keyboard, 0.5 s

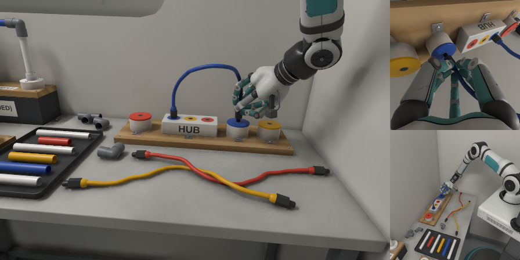R 140 210 678, -47 69 55, -35 -72 60, 17, tips 0 -16 147, 15 -5 146, 10 13 147, -11 13 147, -15 -5 147. Base. Camera 321, 2 39 92, 100 -4 0

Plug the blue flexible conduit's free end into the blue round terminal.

> d4 f8 w1 k1 j4 x15 middle 0 0 -1 ring 1 0 0
